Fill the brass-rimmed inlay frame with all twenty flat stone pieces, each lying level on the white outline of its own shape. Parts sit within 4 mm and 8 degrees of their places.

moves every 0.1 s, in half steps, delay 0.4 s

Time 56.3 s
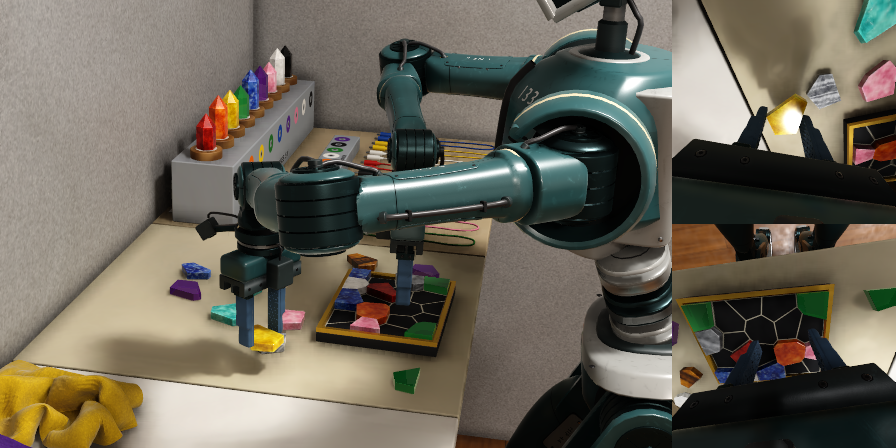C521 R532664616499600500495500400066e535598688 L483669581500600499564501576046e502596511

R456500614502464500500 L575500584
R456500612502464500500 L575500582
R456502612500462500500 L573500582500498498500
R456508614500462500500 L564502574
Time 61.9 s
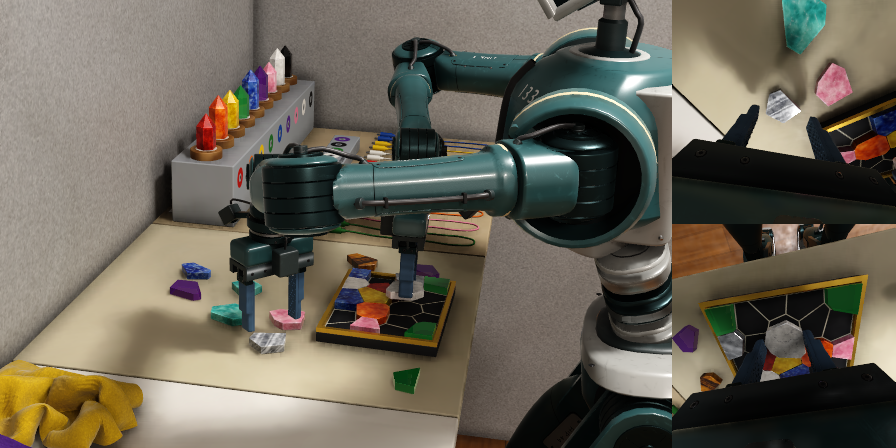C521 R535667623499600500486500401052e541599697 L485672597500600499582500558067e497597526

R500510500 L500510500
hold
hold
R500500500500500500510 L500500500500500500481
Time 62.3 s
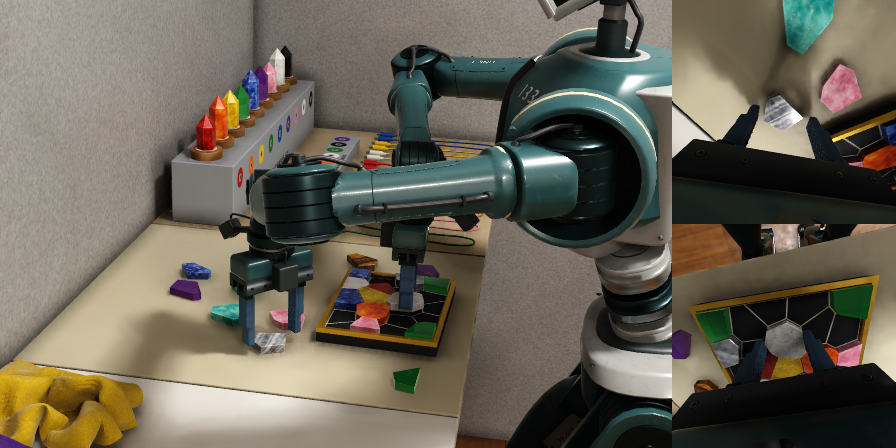C521 R535672623499600500486500401052e541602697 L485678597500600499582500558067e497600527

R500500500500500500506
hold
hold
R500498500 L500498500
R500488500 L500484500500500500493
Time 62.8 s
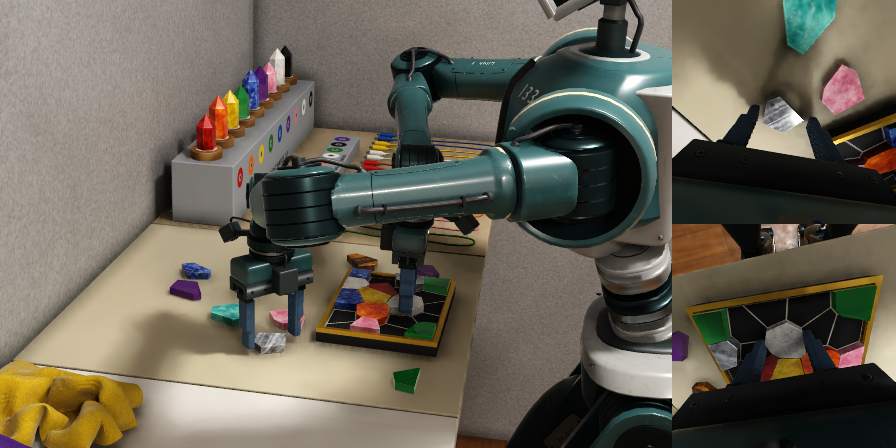C521 R535673623499600500486500401053e541603697 L485678597500600499582500558063e497601527

R497476504 L502468500500502500504
R493472517500504500497 L516458503500506500500
R490474533500510500500 L532456505500510500500
R484476556500516500500 L552460507500516500500
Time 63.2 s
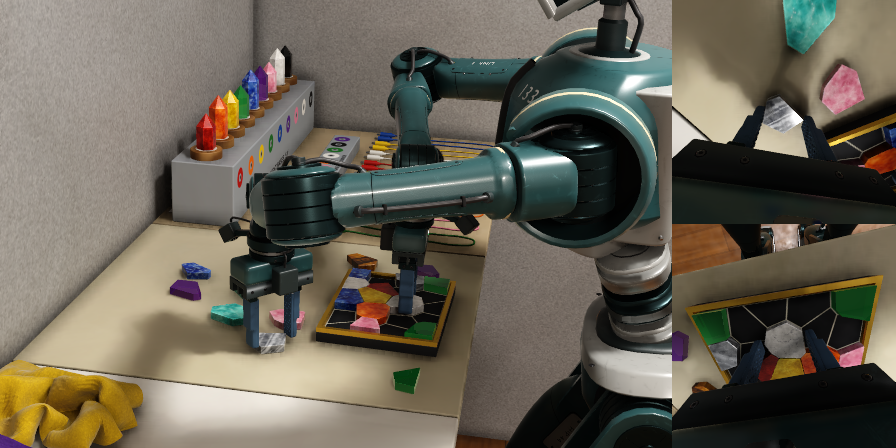C521 R535673623499600500486500401058e541603697 L485678597500600499582500558053e497601527

R479480575500522498500 L570468508500522500500
R472488591500528500500 L586484509498526500500
R470498600500530500500e573484559 L594496510498530500500
R469506606500530500500 L598500509500532500500
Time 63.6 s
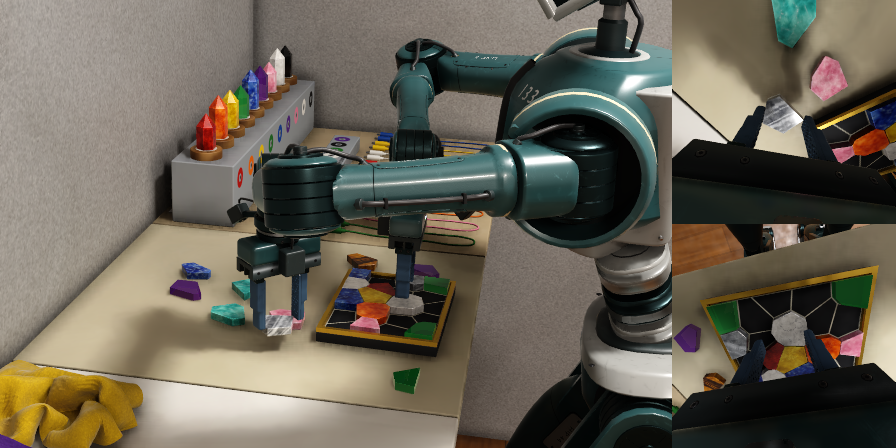C521 R534667627499600500482500402055e544599701 L489670597500600499584501554053e497597526

R470510602502530500500 L596500509500530500500e495494532
R474516593502528500500 L588502509500528498500
R478520579502524500500 L574502509500524498500
R484520558500518500500 L554510505500518498500
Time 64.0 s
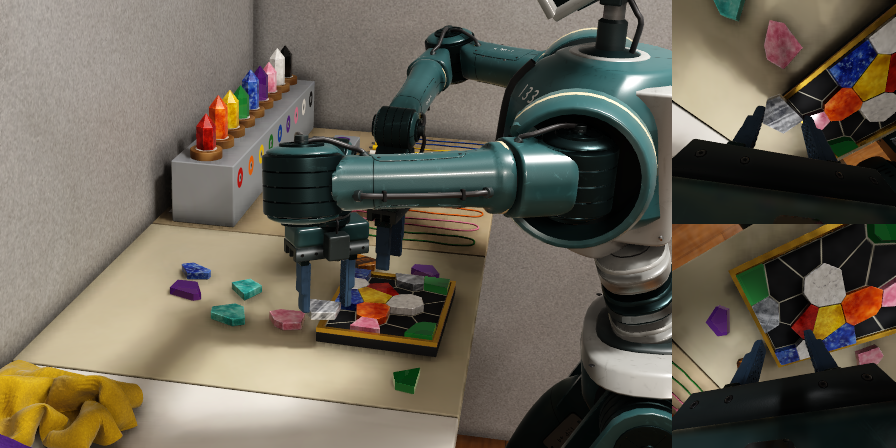C521 R528665646499600500463499407055e558596714 L506666600499600498593501536053e497595528

R487516538500512500500 L536514504500512500500
R493510519 L518510503
hold
L500500500
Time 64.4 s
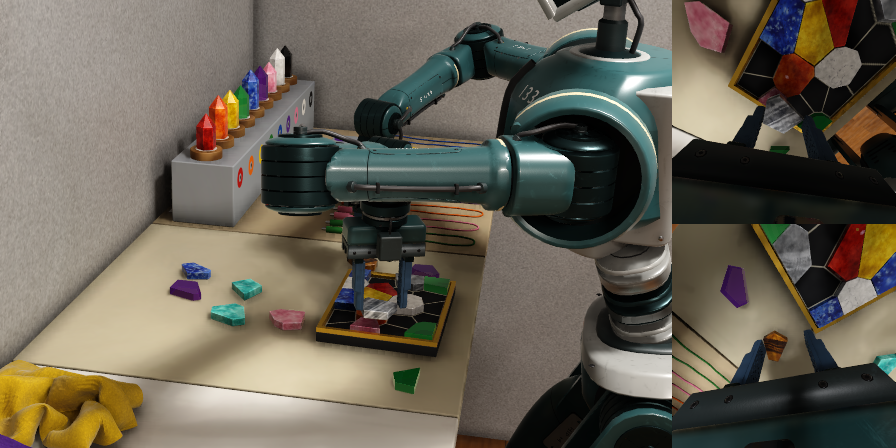C521 R522668667499600500444499417055e571596722 L525666602499600499599501516053e496595536

hold
hold
hold
R500514500500502500500 L500506500
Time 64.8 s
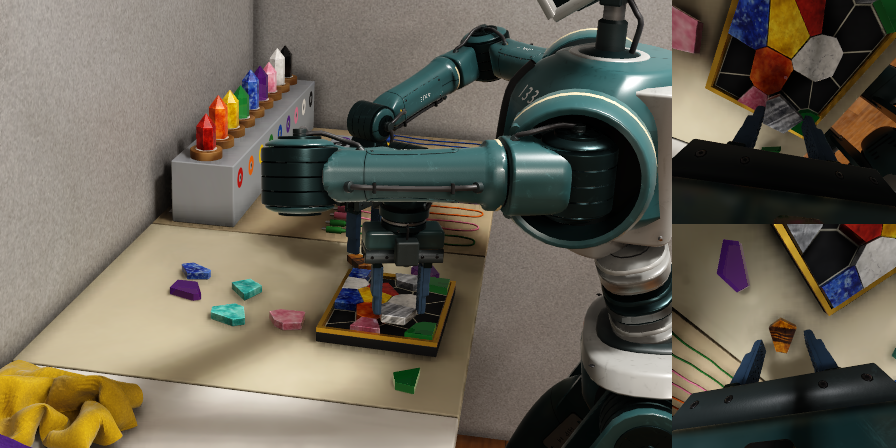C521 R520670672499600500440499420055e573597723 L530668602499600499599501510053e496596539

R500528500 L500514500500502500500
R500532500 L500518500
R500526500 L500518500
R500516500 L500514500
R500510500500500500482 L500508500500498500510
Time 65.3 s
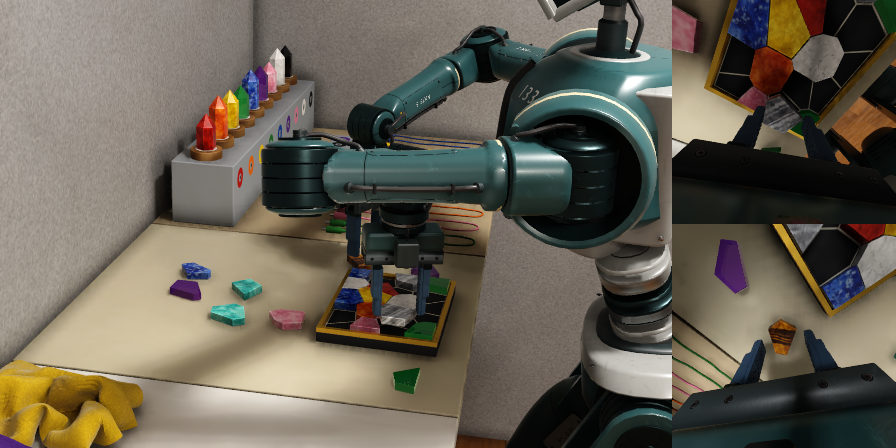C521 R520672672499600500439499421055e573598722 L530669602499600499599501510053e496597539

L500504500500498500506
hold
hold
R500496500 L500498500
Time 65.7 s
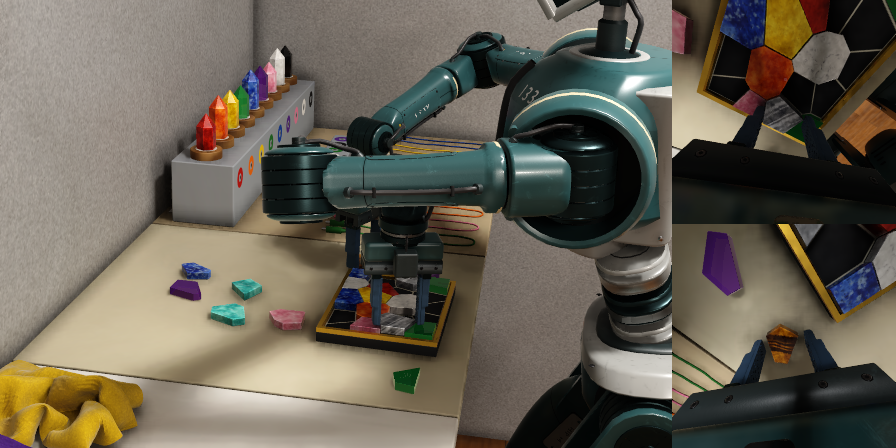C521 R520677672499600500439499421055e572600722 L530673602499600499600501510053e496599540

R500484500500500500494 L500486500
R500468500 L496476497
R503458492500490500500 L486474487500492500500
R507454483500478500500 L472474475500480500500
